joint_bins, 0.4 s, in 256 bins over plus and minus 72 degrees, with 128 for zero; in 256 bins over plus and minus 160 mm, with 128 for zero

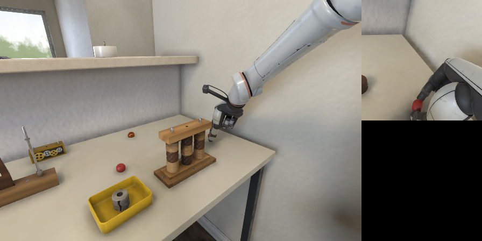R joints 28 9 116 -11 17 31, 615 -260 35, 23 18 -96, 62 -79 0, 12, tips 22 43 177, 23 87 178, 9 64 89, -14 61 79, -31 60 72. Torso joints 347. Base. Camera 186 276 360, 72 -60 -36, -65 -76 -1

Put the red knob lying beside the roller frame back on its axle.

117 132 118 78 153 158 0 128 128 128 128 128 128 128 128 128 128 128 128 128 128 128 128 128 128 128
